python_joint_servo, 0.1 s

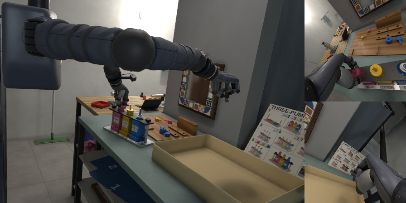R joints 91 62 -94 96 41 -41 59, 688 -332 296, 43 1 -90, 90 -1 43, 0, tips 21 44 80, 18 47 124, 6 44 75, -10 40 66, -22 39 60. L joints 98 23 -119 123 62 -96 149, 435 124 137, 0 0 -100, -70 -72 0, 26, tips 16 -26 124, 24 -66 125, 6 -67 125, -10 -40 63, -21 -39 57. Torso joints 787. Base. Camera 58 -1026 456, 42 88 -22, 91 -40 12
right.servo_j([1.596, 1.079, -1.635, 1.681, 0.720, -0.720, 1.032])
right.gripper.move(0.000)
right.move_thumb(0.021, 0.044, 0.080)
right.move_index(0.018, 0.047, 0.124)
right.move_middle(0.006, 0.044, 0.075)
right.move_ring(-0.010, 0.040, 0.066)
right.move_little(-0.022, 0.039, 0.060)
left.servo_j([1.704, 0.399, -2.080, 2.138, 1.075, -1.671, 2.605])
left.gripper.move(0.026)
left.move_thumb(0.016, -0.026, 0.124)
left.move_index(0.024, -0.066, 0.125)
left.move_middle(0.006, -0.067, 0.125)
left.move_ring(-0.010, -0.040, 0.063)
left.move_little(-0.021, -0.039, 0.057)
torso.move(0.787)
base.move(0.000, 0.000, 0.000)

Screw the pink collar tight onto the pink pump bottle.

right.servo_j([1.597, 1.078, -1.635, 1.679, 0.722, -0.719, 1.031])
right.move_index(0.018, 0.048, 0.125)
right.move_little(-0.023, 0.038, 0.060)
left.servo_j([1.777, 0.500, -2.190, 2.264, 0.825, -1.451, 2.291])
left.gripper.move(0.010)
left.move_thumb(0.016, -0.039, 0.120)
left.move_index(0.023, -0.059, 0.123)
left.move_middle(0.006, -0.062, 0.123)
left.move_ring(-0.010, -0.040, 0.060)
left.move_little(-0.020, -0.040, 0.054)
